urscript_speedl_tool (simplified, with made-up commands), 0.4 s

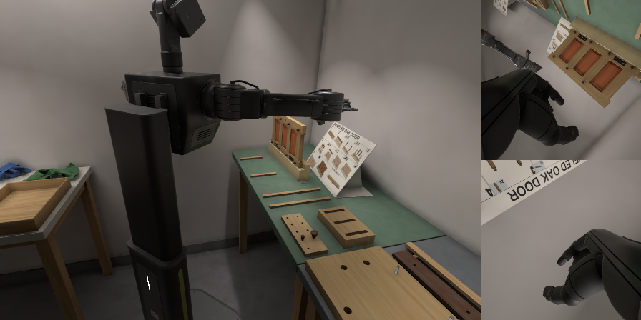R 508 234 1116, 94 0 -35, 35 17 92, 22, tips 12 15 104, 13 63 105, 6 37 62, -9 34 55, -18 33 50. L -184 304 1513, 79 1 61, -60 -18 78, 22, tips 12 -15 104, 13 -63 105, 6 -36 62, -8 -34 55, -17 -32 50. Base. Camera 640, 0 39 92, 100 0 0

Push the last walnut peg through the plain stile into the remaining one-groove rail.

right: speedl(in_tool([0.000, 0.000, 0.000, 0.00, 0.00, 0.00]), a=5)
right: rq_move(185)
right: set_thumb([0.000, 0.000, 0.000])
right: set_index([0.000, 0.000, 0.000])
right: set_middle([0.000, 0.000, 0.000])
right: set_ring([0.000, 0.000, 0.000])
right: set_little([0.000, 0.000, 0.000])
left: speedl(in_tool([0.000, 0.000, 0.000, 0.00, 0.00, 0.00]), a=5)
left: rq_move(187)
left: set_thumb([0.000, 0.000, 0.000])
left: set_index([0.000, 0.000, 0.000])
left: set_middle([0.000, 0.000, 0.000])
left: set_ring([0.000, 0.000, 0.000])
left: set_little([0.000, 0.000, 0.000])
set_base([0.020, -0.026, -0.588])
